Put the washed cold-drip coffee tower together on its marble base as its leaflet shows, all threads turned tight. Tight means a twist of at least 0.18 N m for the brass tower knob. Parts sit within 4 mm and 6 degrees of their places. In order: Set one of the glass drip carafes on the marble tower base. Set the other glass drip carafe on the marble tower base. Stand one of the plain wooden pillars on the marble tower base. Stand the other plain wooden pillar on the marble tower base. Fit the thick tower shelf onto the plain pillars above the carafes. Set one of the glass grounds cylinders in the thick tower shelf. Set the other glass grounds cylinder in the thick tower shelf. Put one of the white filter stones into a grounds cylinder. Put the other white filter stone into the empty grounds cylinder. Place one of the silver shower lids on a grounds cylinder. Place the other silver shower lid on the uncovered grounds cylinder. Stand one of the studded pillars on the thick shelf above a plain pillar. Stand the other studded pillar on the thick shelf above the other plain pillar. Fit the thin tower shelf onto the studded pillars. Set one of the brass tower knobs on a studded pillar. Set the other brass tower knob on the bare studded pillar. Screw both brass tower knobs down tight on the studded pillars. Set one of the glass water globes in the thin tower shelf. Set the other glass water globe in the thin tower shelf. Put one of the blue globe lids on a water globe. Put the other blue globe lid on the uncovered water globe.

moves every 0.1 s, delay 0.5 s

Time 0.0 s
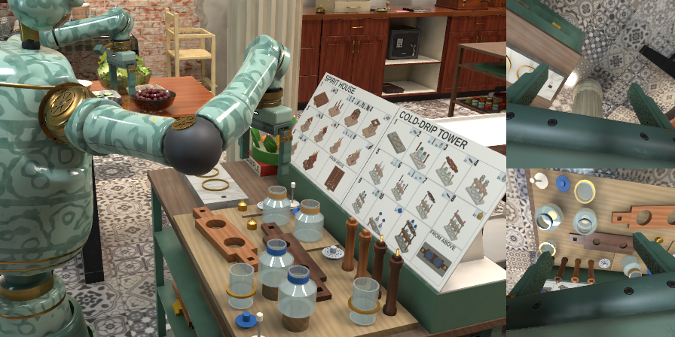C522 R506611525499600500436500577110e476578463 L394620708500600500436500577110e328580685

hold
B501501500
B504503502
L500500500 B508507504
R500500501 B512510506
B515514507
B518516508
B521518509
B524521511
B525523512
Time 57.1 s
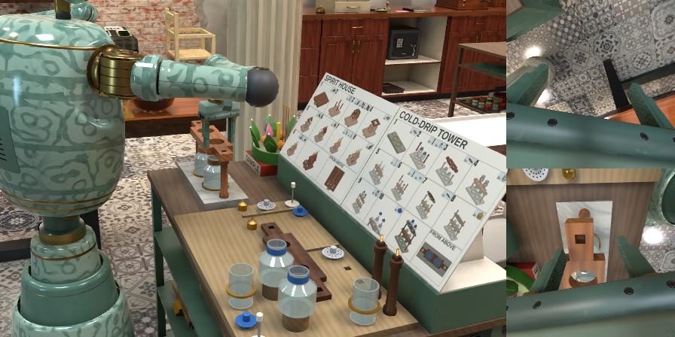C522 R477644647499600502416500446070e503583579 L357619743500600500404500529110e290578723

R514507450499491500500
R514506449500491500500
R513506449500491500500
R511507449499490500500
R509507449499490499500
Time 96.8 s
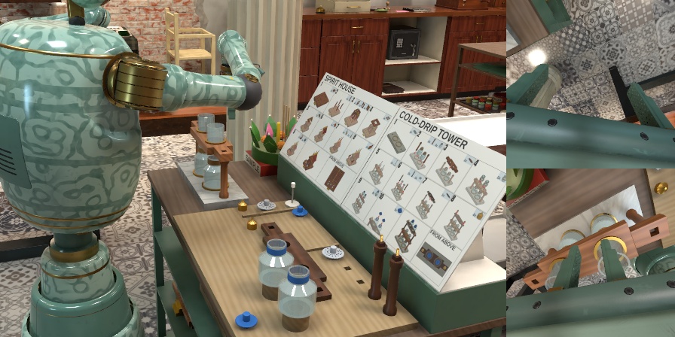C522 R489633676500600500505500400029e497594606 L373619721500600500404500530110e305578702

R538524469500512500500
R538524469500512500500
R535523471500511500500
R531521475500510500500
R526519479500509500500
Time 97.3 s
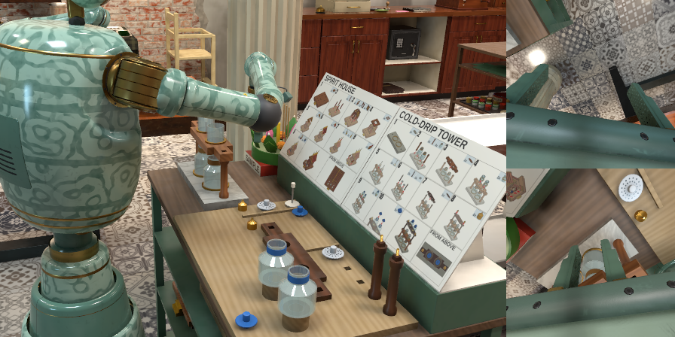C522 R508645659500600500483500402029e506601590 L373619721500600500404500530110e305578702

R520516484500507500500
R513514489500504500500
R507512494500502500500
R503507497
hold
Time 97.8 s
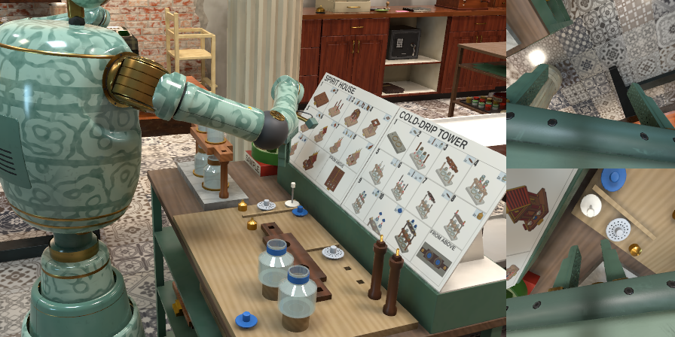C522 R526658643500600500463500407029e509607574 L373619721500600500404500530110e305578702

hold
hold
hold
hold
R499499501
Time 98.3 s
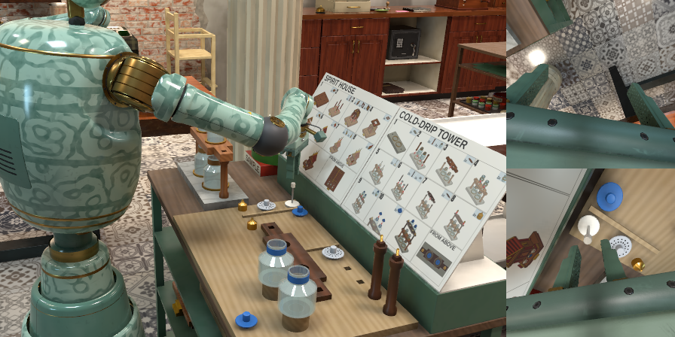C522 R531664638500600500458500409029e509609570 L373619721500600500404500530110e305578702

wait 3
R501506500
R502512501
R502517501
R501518501
R500514500
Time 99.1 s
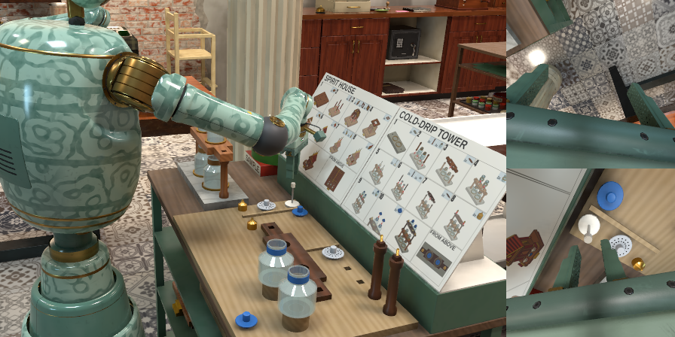C522 R531664639500600500458500409029e509609570 L373619721500600500405500530110e305578702

R500509500
R500505499
hold
hold
R499499500500500500480
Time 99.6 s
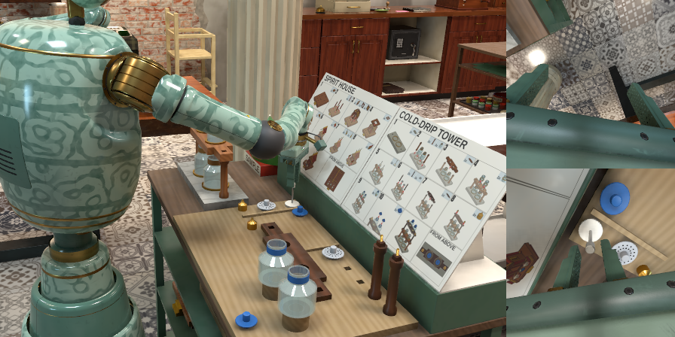C522 R532672639500600500458500409029e507612572 L373619721500600500405500530110e305578702

hold
hold
hold
R500498500
R500490500500500499497
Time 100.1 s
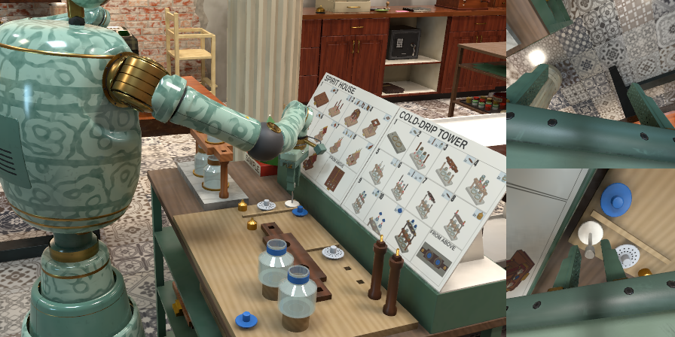C522 R532673639500600500458500409021e507613572 L373619721500600500404500530110e305578702

R497480501500499499505
R490471504500497500500
R482466507500494501500
R473463512499490501500
R467462515499487500500
R465461516500487500500
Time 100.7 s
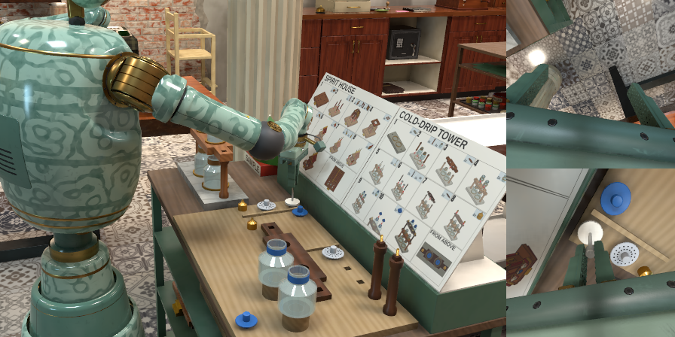C522 R531669640501600500458500409012e508611571 L373619721500600500404500530110e305578702

R464461516500487500500
R464460516499486501500
R464460517499486501500
R464461517499487500500e495477525
R464461516500487500500e493477525
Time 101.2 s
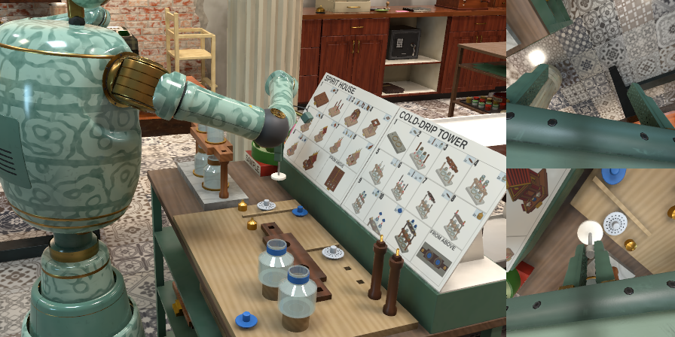C522 R519651646501600500473500404012e510605574 L373619721500600500404500530110e305578702

R464461516500487500500
R464463516500487500500
R463471517500486501500
R464479517500486501500
R467487516500488500500
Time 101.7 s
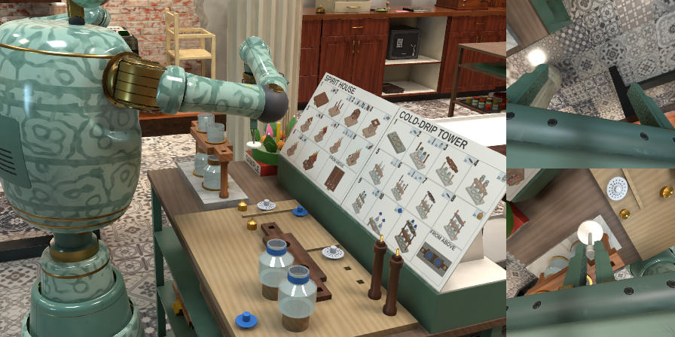C522 R498628657500600500500500400012e509591589 L373619721500600500404500530110e305578702

R472493513500490500500
R480500509500492500500
R487505505500495500500
R494504502
Re498506502
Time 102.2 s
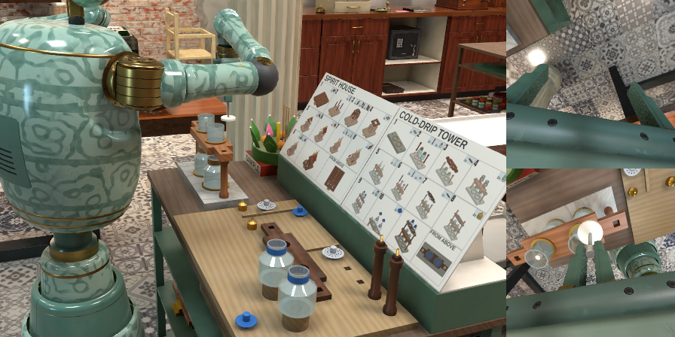C522 R481614667500600499523499403012e504581600 L373619721500600500404500530110e305578702

hold
hold
R499506501
R498513502
R499514501
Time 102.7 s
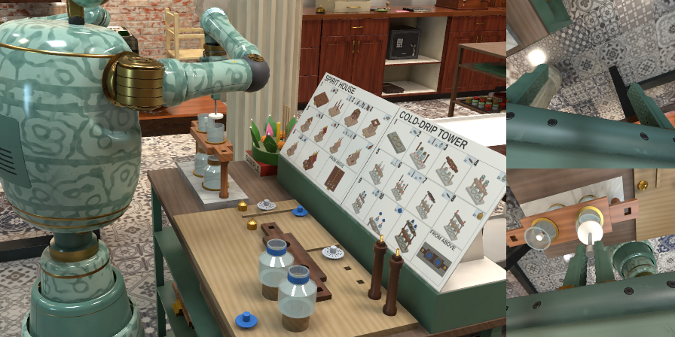C522 R473615671500600499533499406012e498581607 L373619721500600500405500530110e305578702

R500512500
R500508499
R500506499
R499505500
R499504500
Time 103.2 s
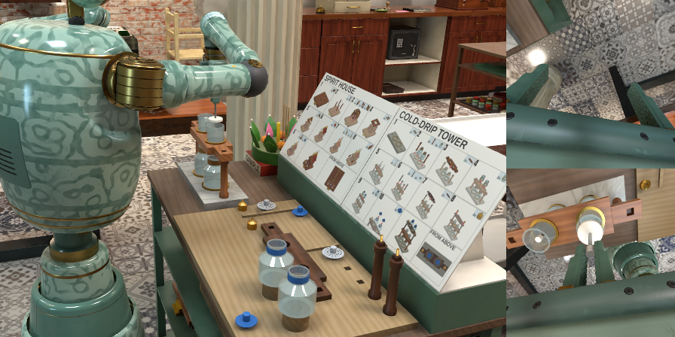C522 R473619671500600499533499406012e497584608 L373619721500600500404500530110e305578702

R500502500
hold
hold
hold
hold
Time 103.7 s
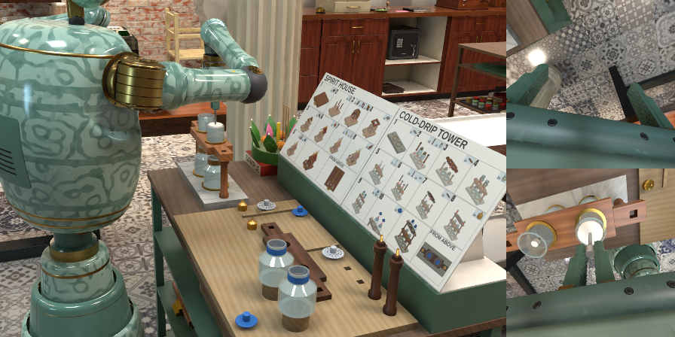C522 R473623671500600499533499406012e497588607 L373619721500600500404500530110e305578702

R500513499
R500527499
R500534500
R499533500501500501500
R499527500
R500519500501500500510
R500509500500500499506
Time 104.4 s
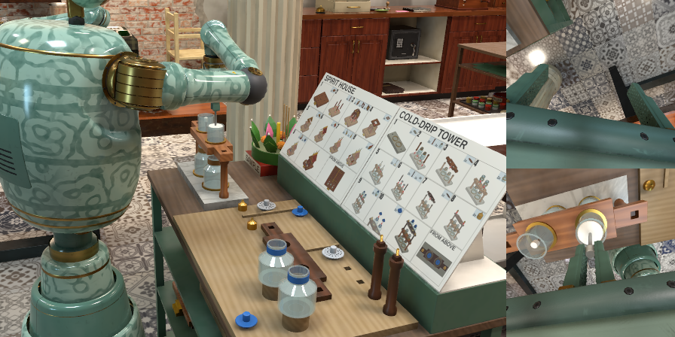C522 R473628671500600499533499406012e497593607 L373619721500600500404500530110e305578702

hold
R500500500500500500500
R500498499
R500491499e500497501
R501482499
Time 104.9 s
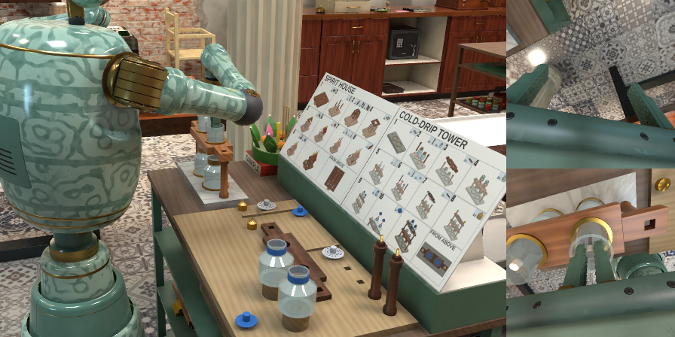C522 R473642671499600499533500406013e494602605 L373619721500600500405500530110e305578702

R505475495
R512474488
R524483478
R533496470500500500513
R535510469e520513465
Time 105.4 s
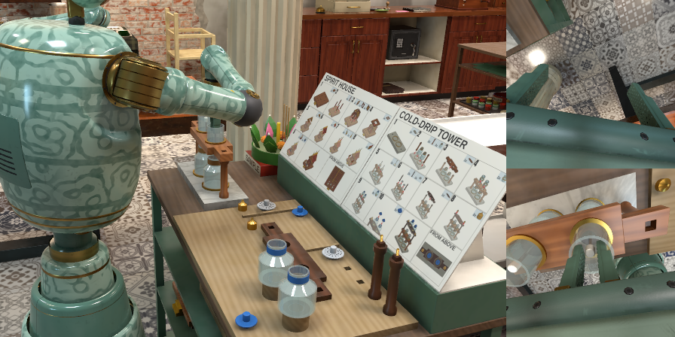C522 R473641671500600499533499406018e494602605 L373619721500600500404500530110e305578702

R533522471
R530531474
R527535476
R525538477
R524539479
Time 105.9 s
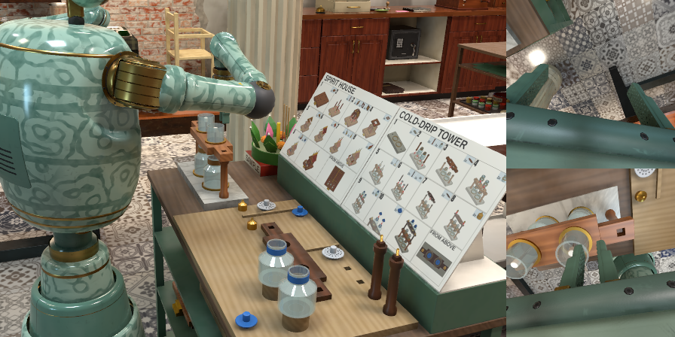C522 R484632661500600500533500406031e505598593 L373619721500600500404500530110e305578702

R524539479501500499500e493530472
R523538480
R520535482
R519531483
R515526487
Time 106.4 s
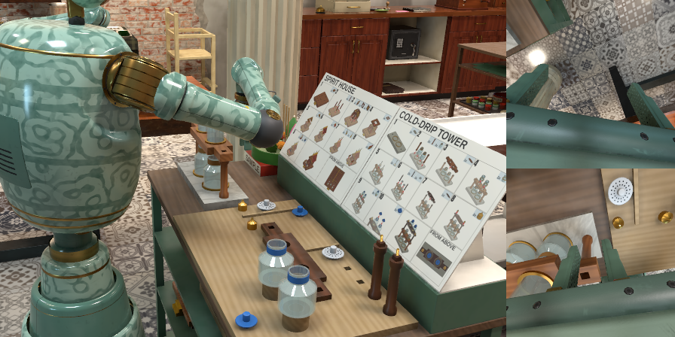C522 R499650646499600499533499406031e506612576 L373619721500600500404500530110e305578702

R511523491
R506517494
R503512496
R501506498
R500501500
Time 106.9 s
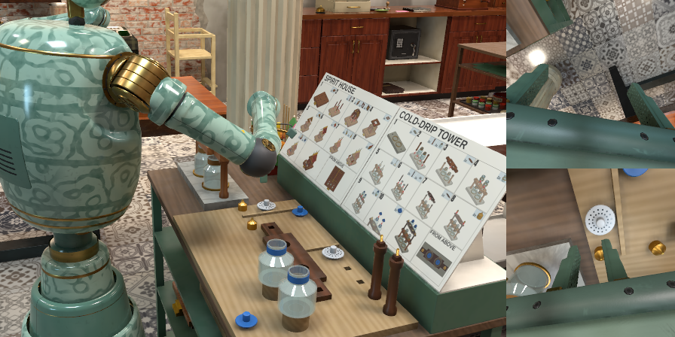C522 R510670636500600500533500406031e502623564 L373619721500600500404500530110e305578702

hold
hold
R500505500
R501510500
R500514500
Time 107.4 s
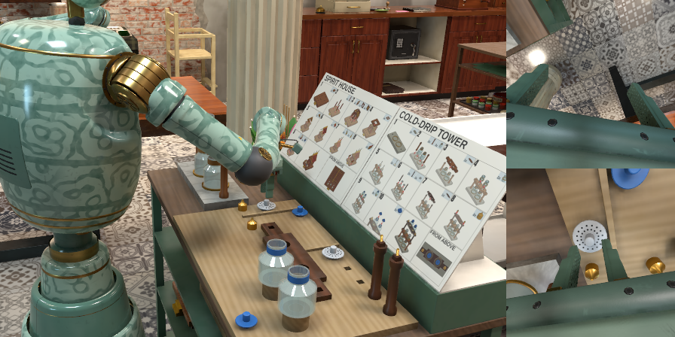C522 R512677633500600500533500406031e500625563 L373619721500600500404500530110e305578702

R500514500
R500512500
R500508500
hold
hold
hold
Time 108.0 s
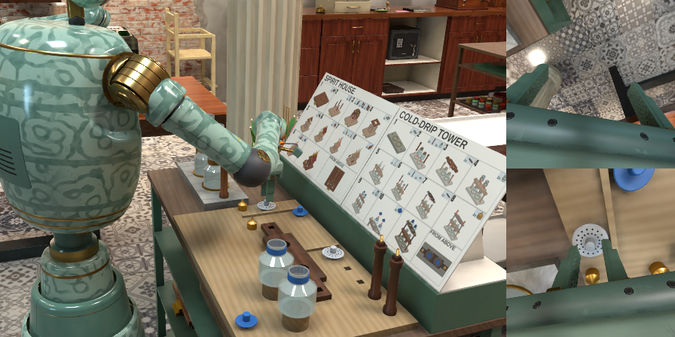C522 R513682633500600500533500406031e499627563 L373619721500600500405500530110e305578702

R500500500500500500476
hold
hold
hold
R499494500
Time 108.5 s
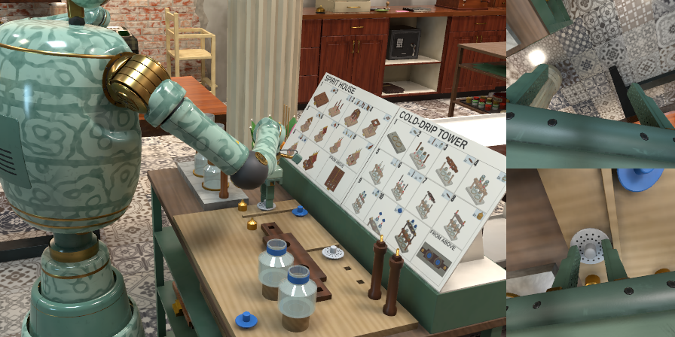C522 R513685633500600500533500406031e498628563 L373619721500600500404500530110e305578702

R499486500
R497476502
R493468507e506491507
R489462512e506488514
R485457517
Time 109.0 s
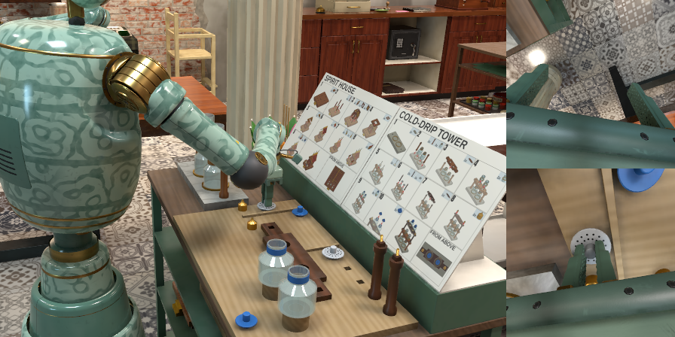C522 R513685633500600500533500406014e498628563 L373619721500600500404500530110e305578702

R483456520
R482455521
R482455521
R482455520
R481457522
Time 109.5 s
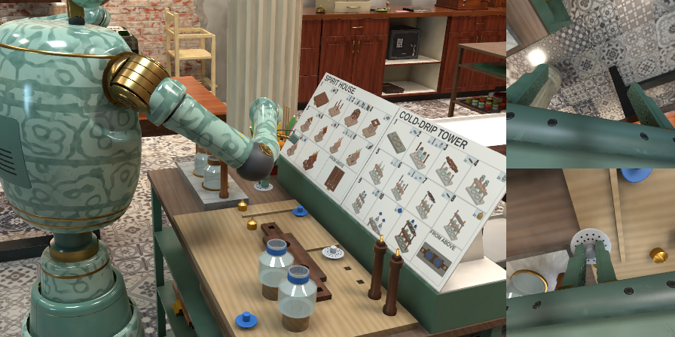C522 R509668638501600500533500406014e501623566 L373619721500600500404500530110e305578702

R477460526
R475465529499500501500
R473468532e487475538
R471476535e480482539
R468486537e474488539
